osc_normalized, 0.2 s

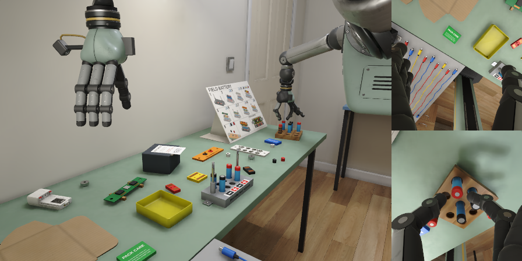R 390 -717 90, 0 0 -100, -76 -65 1, 28, tips 0 -24 145, 23 101 131, 0 22 146, -23 101 131. L 521 398 325, 0 0 -100, 35 -94 0, 126, tips 0 76 145, 23 -74 147, 0 -74 147, -23 -74 147. Base. Camera 129 783 428, 46 -85 -27, -88 -47 -1

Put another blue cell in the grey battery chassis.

[0.004, 0.002, -0.067, -0.005, -0.002, -0.007, 0.55, 0.000, 0.000, 0.000, 0.000, 0.000, 0.000, 0.000, 0.000, 0.000, 0.000, 0.000, 0.000, 0.000, 0.000, 0.000, 0.000, 0.000, 0.000, -1.00, 0.000, 0.000, 0.000, 0.000, 0.000, 0.000, 0.000, 0.000, 0.000, 0.000, 0.000, 0.000, 0.000, 0.000, 0.000]
